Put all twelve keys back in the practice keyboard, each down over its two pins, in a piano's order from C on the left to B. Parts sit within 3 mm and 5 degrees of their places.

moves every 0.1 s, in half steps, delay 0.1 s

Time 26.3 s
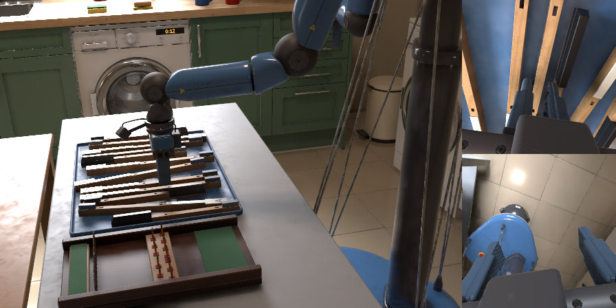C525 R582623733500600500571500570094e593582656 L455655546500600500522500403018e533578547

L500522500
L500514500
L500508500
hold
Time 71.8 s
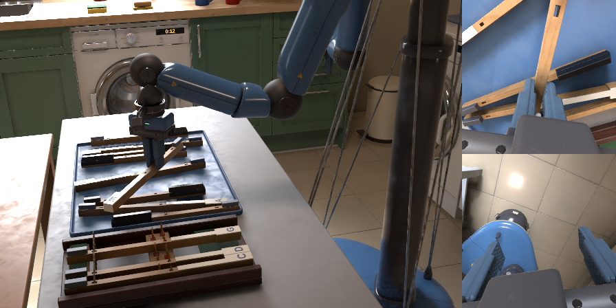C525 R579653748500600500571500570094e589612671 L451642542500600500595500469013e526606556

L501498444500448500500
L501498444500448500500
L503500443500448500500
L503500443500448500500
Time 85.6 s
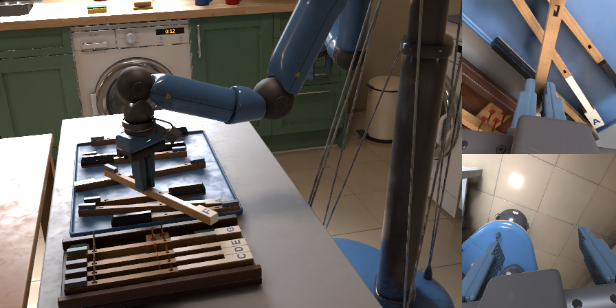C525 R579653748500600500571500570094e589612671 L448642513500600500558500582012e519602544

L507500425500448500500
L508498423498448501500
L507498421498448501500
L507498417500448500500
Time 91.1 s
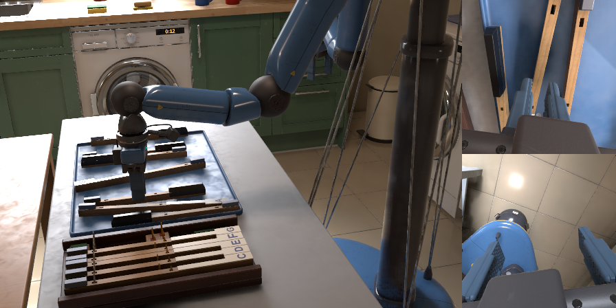C525 R579653748500600500571500570094e589612671 L443652525500600500493500600019e518602549

hold
L502504499501502502500
L501510497
L499518498
L500520500
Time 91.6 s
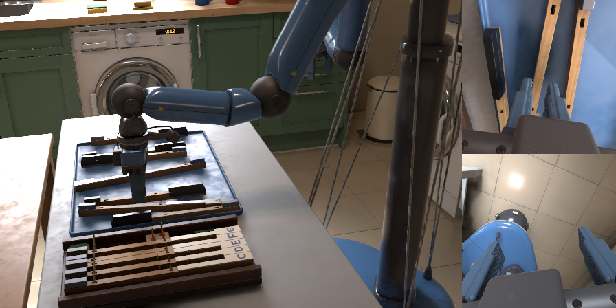C525 R579653748500600500571500570094e589612671 L443653525500600500493500600019e519602549

L500520500
L500518500
L500512500
L500508500
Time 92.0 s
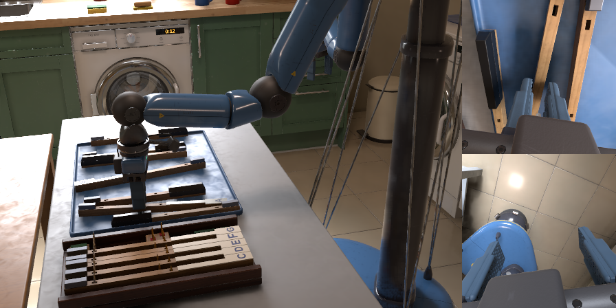C525 R579653748500600500571500570094e589612671 L442658525500600500493500600019e519602549

hold
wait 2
L500500500500500500481
hold
hold
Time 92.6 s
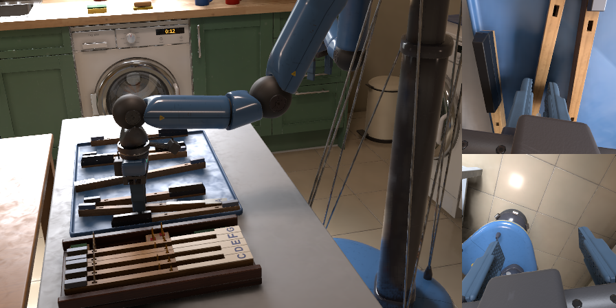C525 R579653748500600500571500570094e589612671 L442659525500600500493500600019e519602549

hold
hold
hold
L502490499
L502476499
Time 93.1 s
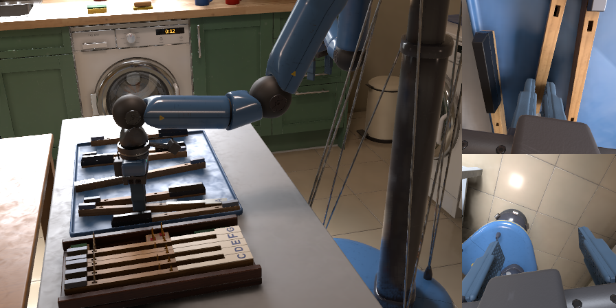C525 R579653748500600500571500570094e589612671 L442659525500600500493500600012e519602549

L500464500
L500456500
L501454493
L503454480
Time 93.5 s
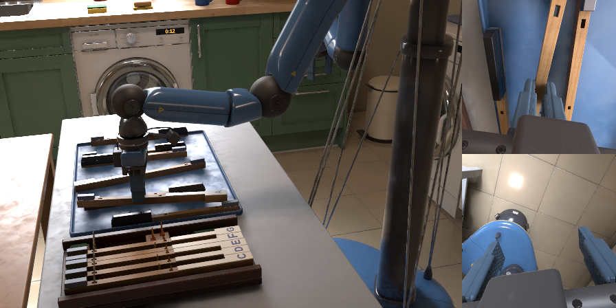C525 R579653748500600500571500570094e589612671 L443651524499600500493500600012e518602549

L506460458501496497500
L513468431499492498500
L515478412500490500500
L515490403500488500500
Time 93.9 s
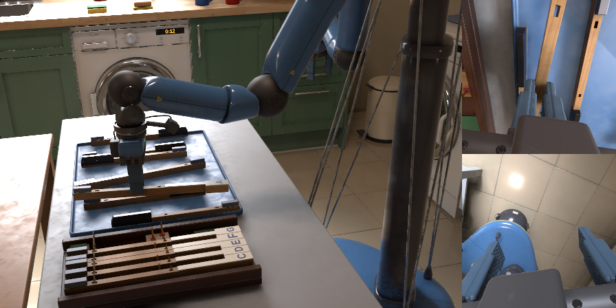C525 R579653748500600500571500570094e589612671 L444643515500600500491500600012e517600545

L515496403500486500500
L515498407500488500500
L513500420498490501500
L509504433497492499500
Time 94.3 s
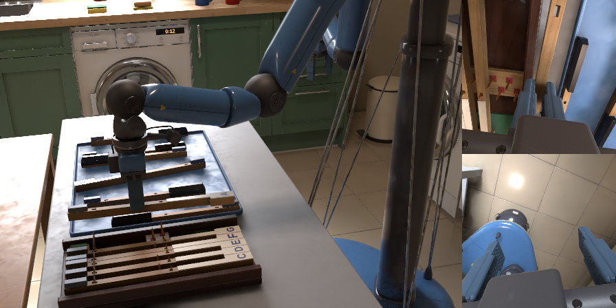C525 R579652748500600500571500570094e589612671 L448642491500600501480499598012e514596533

L506506453499496498500
L504506470500498500500
L503506485
hold
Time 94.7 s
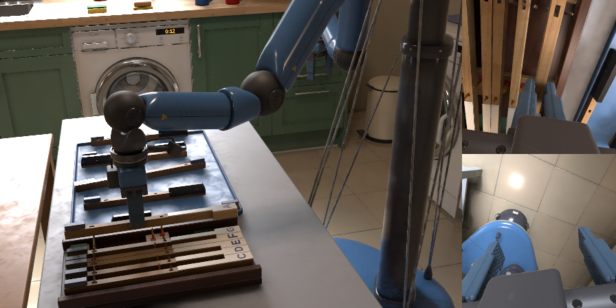C525 R579652748500600500571500570094e589612671 L449644483500600500477500597012e513593529

hold
hold
L500502500
L502504499
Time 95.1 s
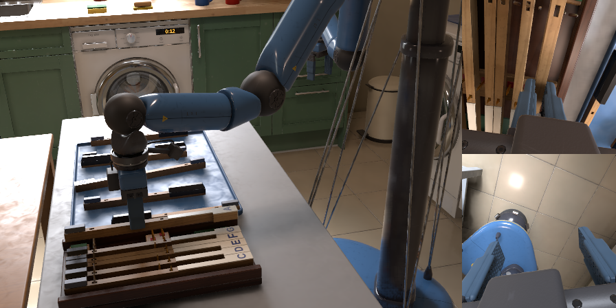C525 R579653748500600500571500570094e589612671 L449644482500600500477500597012e513593529

L502508499
L502510499
L501512502
L500514500
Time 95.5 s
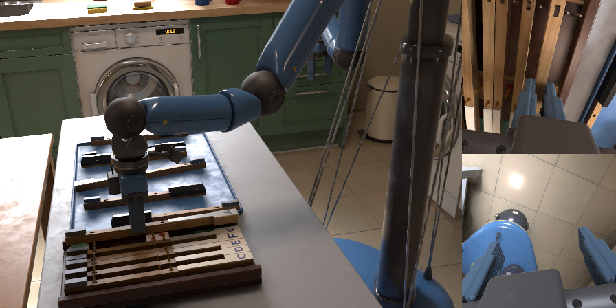C525 R579653748500600500571500570094e589612671 L449647482500600500477500597012e513593529

L500516500
L501516502
L500516500
L500514500
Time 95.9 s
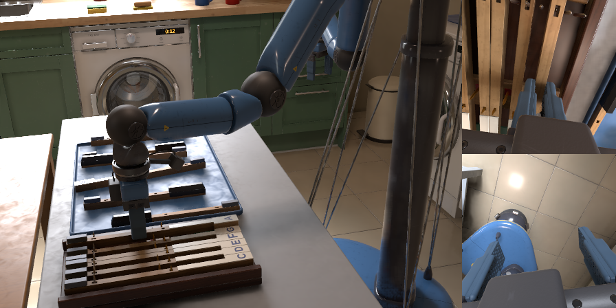C525 R579653748500600500571500570094e589612671 L449651482500600500477500597012e514594529

L500510500
L500506500
hold
hold
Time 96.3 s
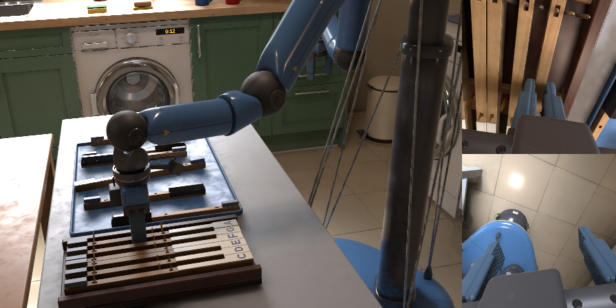C525 R579653748500600500571500570094e589612671 L449652482500600500477500597012e513593529

L501500502500500500510
L501500502500500500507
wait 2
L500496500
L500482500
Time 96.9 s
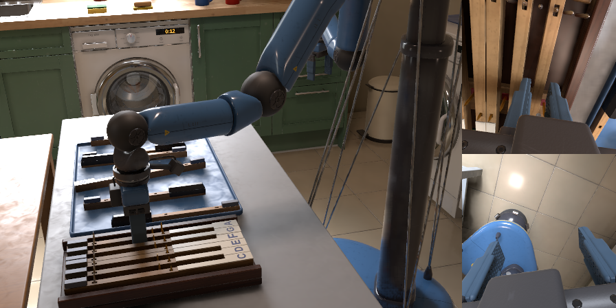C525 R579653748500600500571500570094e589612671 L449652482500600500477500597022e514594529

L499468503
L500468516500508500500
L499476532500518500500
L498486547500530500500
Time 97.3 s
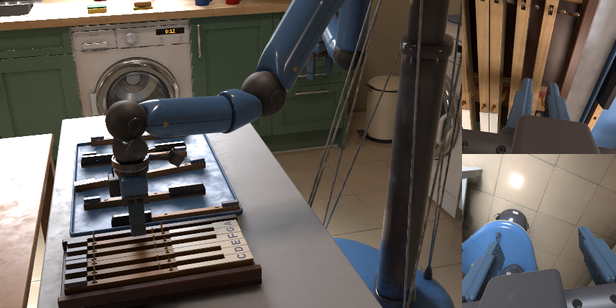C525 R579652748500600500571500570094e589612671 L449646484500600500482500598019e514595531

L497490557500542500500
L497494557500550500500
L498498554500552500500
L498500551500552500500
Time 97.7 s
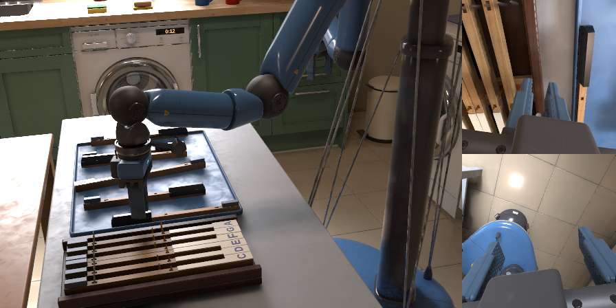C525 R579653748500600500571500570094e589612671 L448645496499600500515500599019e517599538

L498498551502552499500
L497500549502552499500
L496500548500552500500
L498500547500552500500
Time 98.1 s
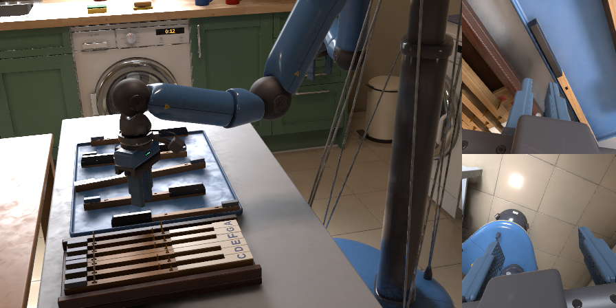C525 R579653748500600500571500570094e589612671 L448644507500600500553500585019e519601543

L498502547500554500500
L497504545500554500500
L497508545500552500500
L497508545500552500500
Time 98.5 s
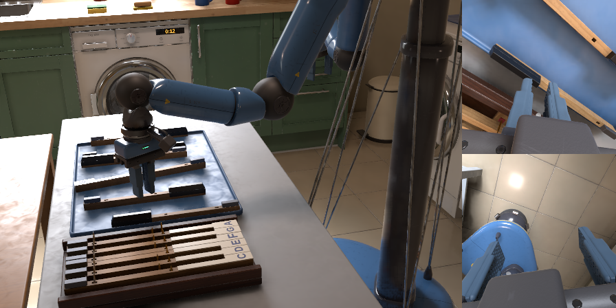C525 R579653748500600500571500570094e589612671 L447645518500600500582500557019e520603547

L499510544500552500500
L499512544500552500500
L497512545500552500500
L498510542500552500500
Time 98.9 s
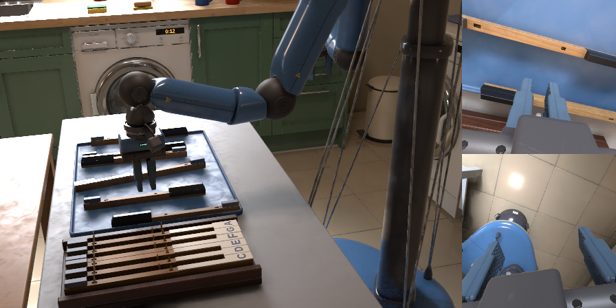C525 R579653748500600500571500570094e589612671 L447648528500600500598500519019e522604551

L499510544502552499500
L497510545502552499500
L497510545500552500500
L498506547500552500500
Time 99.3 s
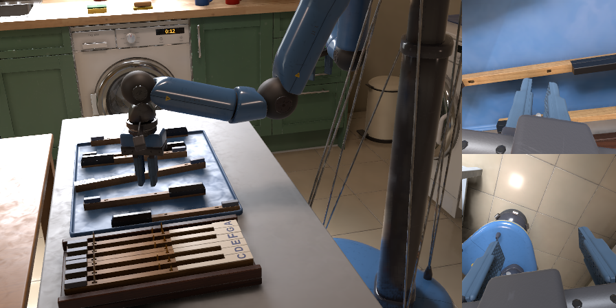C525 R579653748500600500571500570094e589612671 L446650538500600500598500479019e523605555

L498504547500554500500
L498502547500554500500
L497500549501552502500
L497500552501552502500
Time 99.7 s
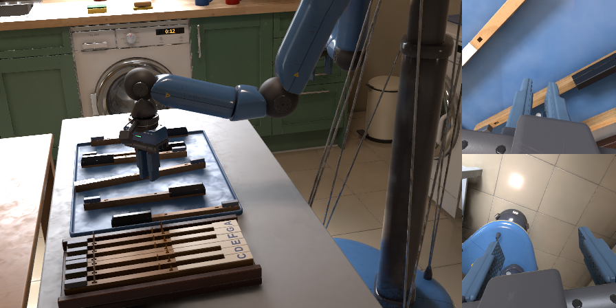C525 R579653748500600500571500570094e589612671 L446651548500600499581500441019e524606558

L498500554500552500500
L498500554502548499500
L498500551502544499500
L497500545500538500500
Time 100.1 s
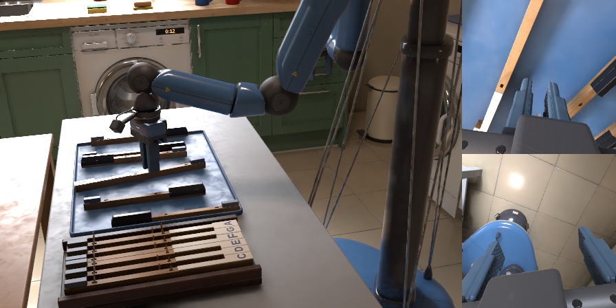C525 R579653748500600500571500570094e589612671 L445651559500600500556500417019e524606561

L498502538500530500500
L498504530500516500500
L499506523
L501504513
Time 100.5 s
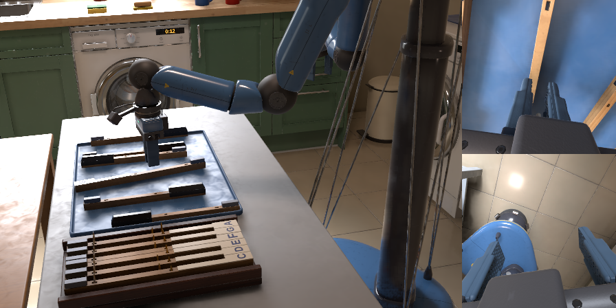C525 R579653748500600500571500570094e589612671 L445652568500600500536500407019e524605564

hold
hold
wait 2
L501504497
L501512497
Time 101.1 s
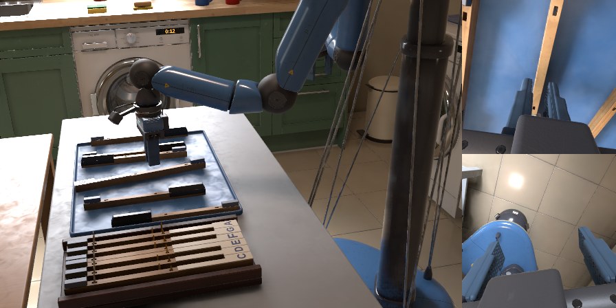C525 R579653748500600500571500570094e589612671 L445652569500600500536500407019e524606564

L501518497
L501522497
L500522500
L500518500
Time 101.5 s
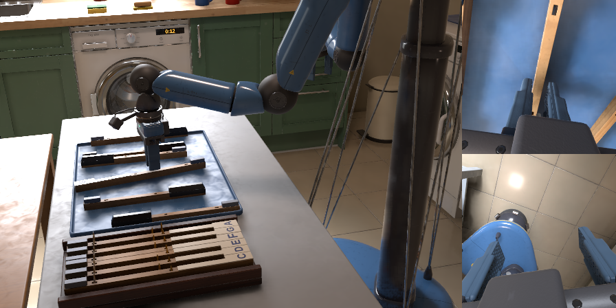C525 R579653748500600500571500570094e589612671 L445657569500600500536500407019e524606564

L500512500
L500508500
hold
hold
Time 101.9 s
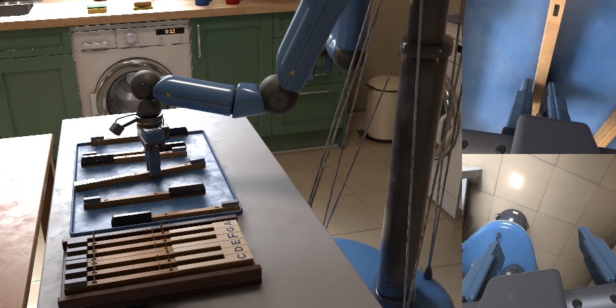C525 R579653748500600500571500570094e589612671 L445659569500600500537500407019e525606564

hold
L500498500500500500481
hold
L500500500
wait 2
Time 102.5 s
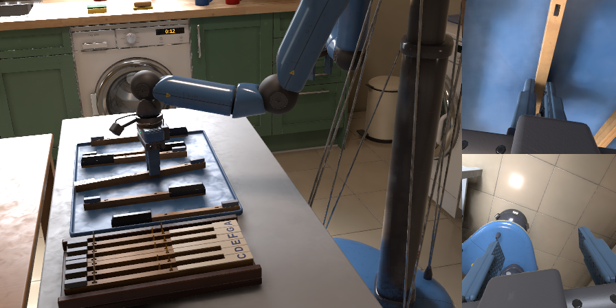C525 R579653748500600500571500570094e589612671 L445659569500600500537500407012e525606564

hold
L500492500
L500478500
L500464500
L500456500
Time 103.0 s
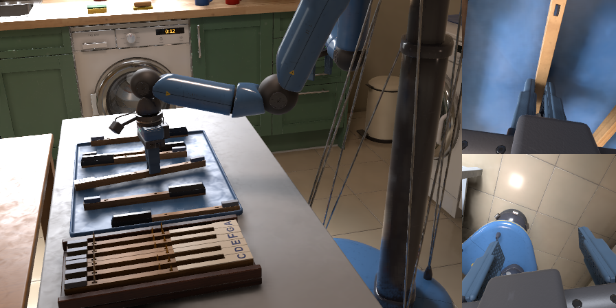C525 R579653748500600500571500570094e589612671 L445657569500600500537500407012e524606564

L500456491500496500500
L501464477500490500500
L502470462500478500500
L502474453500462500500
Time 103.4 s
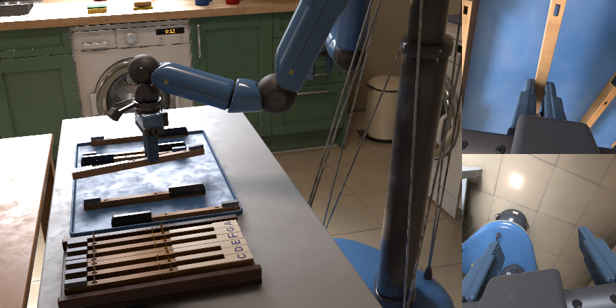C525 R579653748500600500571500570094e589612671 L445648566500600500540500408012e523605563

L502478449500452500500
L502482449500450500500
L503486451500448500500
L501490452500448500500
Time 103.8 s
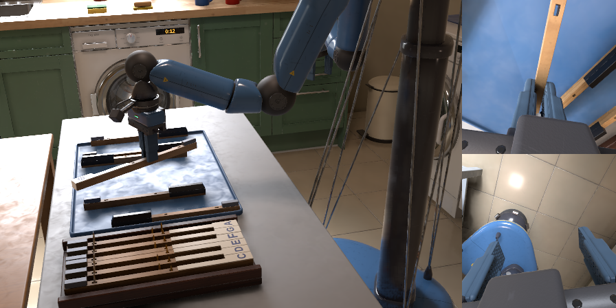C525 R579653748500600500571500570094e589612671 L445643554500600500572500430012e522605559

L502494453498448501500
L503498455498448501500
L502500458500448500500
L500500459500448500500
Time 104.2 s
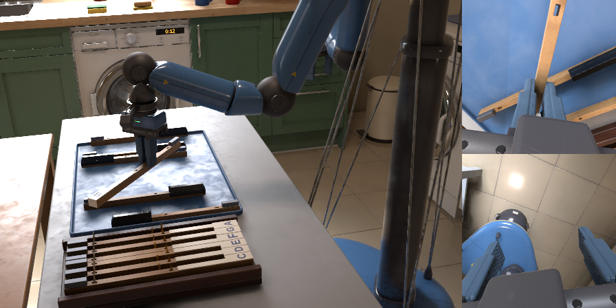C525 R579653748500600500571500570094e589612671 L446642544500600500594500465012e522605556

L502498458500448500500
L502498458498448501500
L501500461497448499500
L501500461499448498500
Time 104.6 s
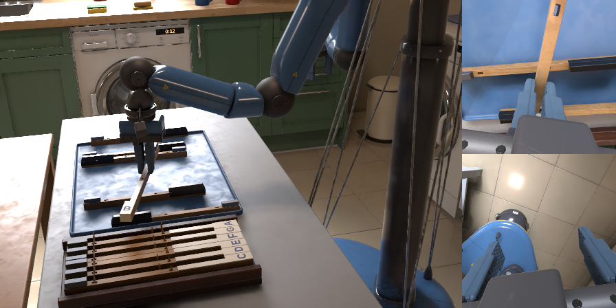C525 R579653748500600500571500570094e589612671 L446642534500600500600500506012e521604553

L501498461500448500500
L502498458500448500500
L503498460500450500500
L503498460498450501500
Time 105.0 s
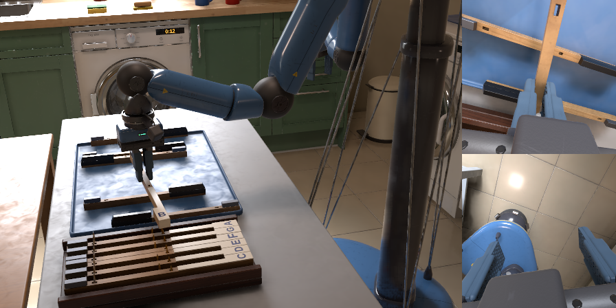C525 R579653748500600500571500570094e589612671 L446642527500600500592500540012e520603550

L502498458498448501500
L500500459500448500500
L500500459500448500500
L502498458500448500500
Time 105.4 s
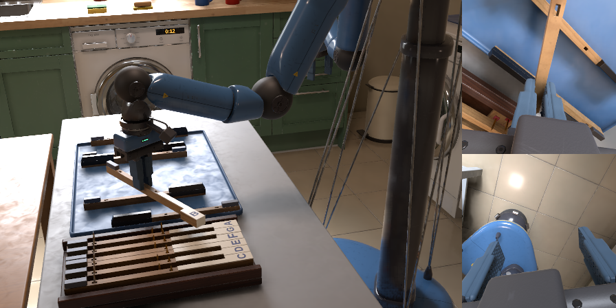C525 R579653748500600500571500570094e589612671 L447642517500600500568500573012e519602546

L503498455500448500500
L503498455500448500500
L503498455500448500500
L501498452498448501500
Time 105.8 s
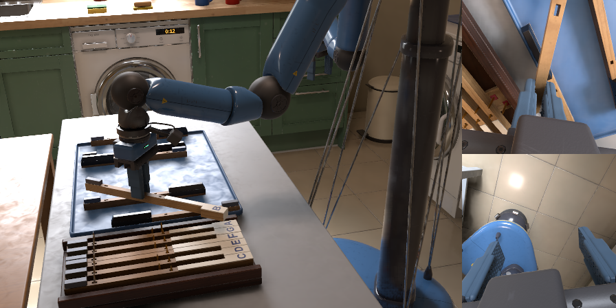C525 R579653748500600500571500570094e589612671 L447642506500600500529500596012e517600541

L500500450497448499500
L503502451499452498500
L503500455500460500500
L502502462500466500500
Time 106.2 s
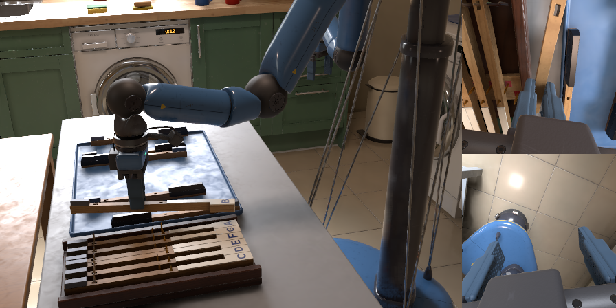C525 R579653748500600500571500570094e589612671 L447643495500600500491500600012e515597535

L501504468500478500500
L503508476500492500500
L503506485
hold
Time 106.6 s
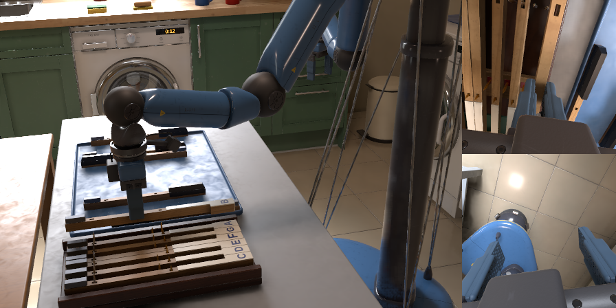C525 R579653748500600500571500570094e589612671 L448644489500600500477500597012e514595533

L499498498500500500500
hold
hold
L501502502
L500506500500498500500
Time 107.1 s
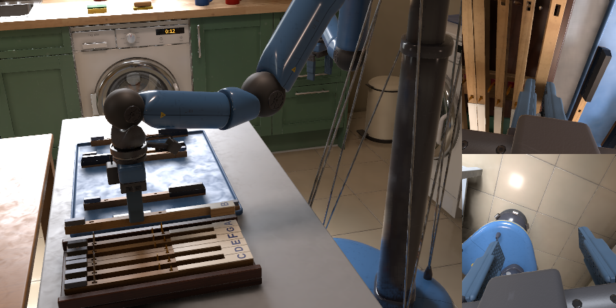C525 R579653748500600500571500570094e589612671 L447644488500600500477500597012e514595532

L500508500
L500508500
L500512500
L500514500
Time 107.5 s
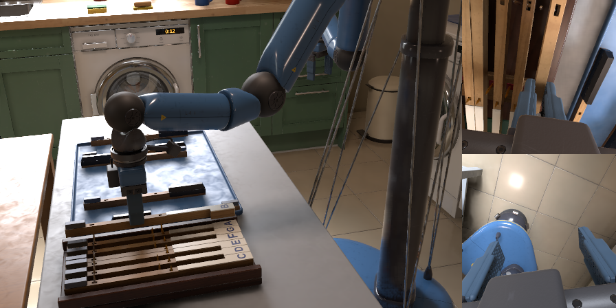C525 R579653748500600500571500570094e589612671 L447646488500600500477500597012e514595532

L501516502
L501518502
L500518500
L500516500
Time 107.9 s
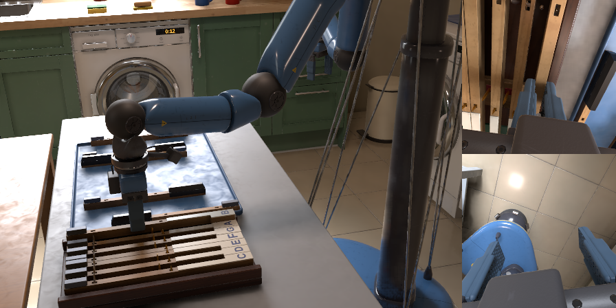C525 R579652748500600500571500570094e589612671 L448650488500600500477500597012e514595533

L500510500
L501506502
hold
hold
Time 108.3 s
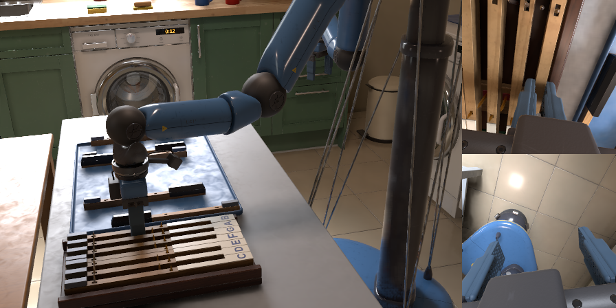C525 R579653748500600500571500570094e589612671 L447652488500600500477500597012e514595533

L501502502500500500510
L501502502500500500507
hold
hold
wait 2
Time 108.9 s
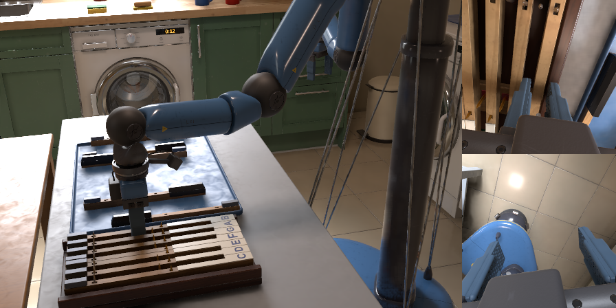C525 R579653748500600500571500570094e589612671 L448653488500600500477500597019e514595533

L500490500
L500472500
L499468503500494500500
L498476505500482500500
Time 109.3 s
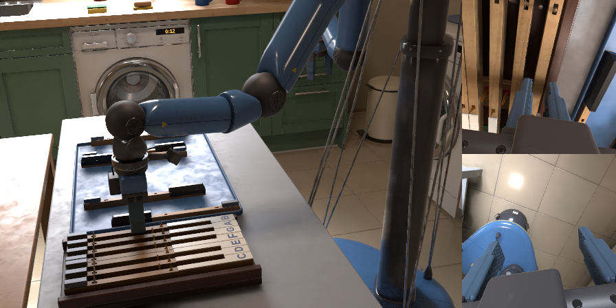C525 R579653748500600500571500570094e589612671 L448648489500600500475500597019e514595533

L500484509500470500500
L501490513500458500500
L500494516500450500500
L499494514500448500500
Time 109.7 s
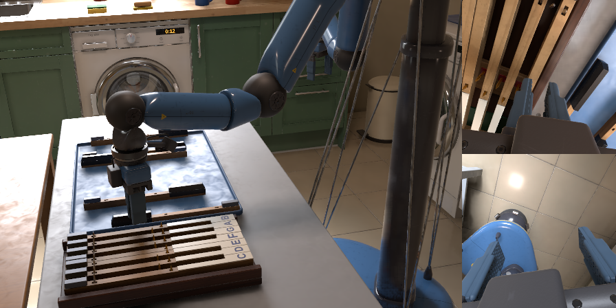C525 R579653748500600500571500570094e589612671 L447646491500600500452500587019e514596534

L501494513500448500500
L501496513500446500500
L501498513500446500500
L499498514500446500500
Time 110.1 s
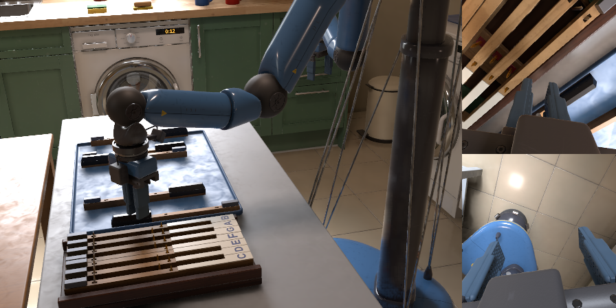C525 R579653748500600500571500570094e589612671 L447645494500600499418500557019e515597536

L501498513501446502500
L500498512501446502500
L500498512500446500500
L500498512500448500500
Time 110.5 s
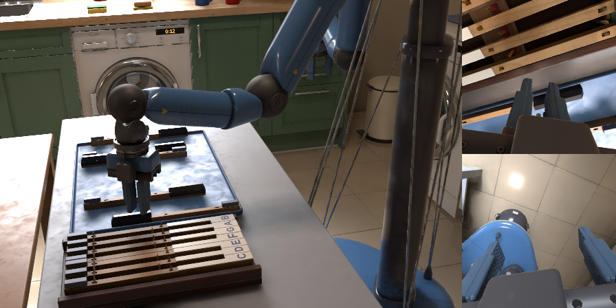C525 R579653748500600500571500570094e589612671 L447645497500600500403500523019e516598537

L501500513500448500500
L501500513502446499500
L500498512500446500500
L500498512500446500500
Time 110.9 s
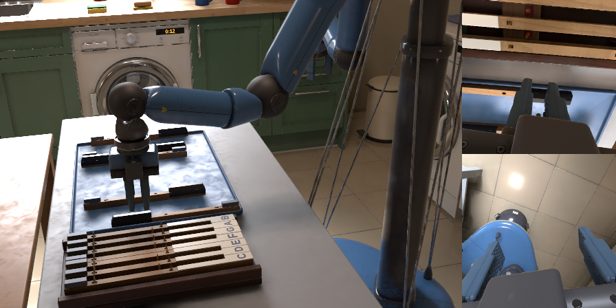C525 R579653748500600500571500570094e589612671 L447644500500600500403500477019e516599539

L500500512500446500500
L500500512500446500500
L500500512500446500500
L501500513500446500500
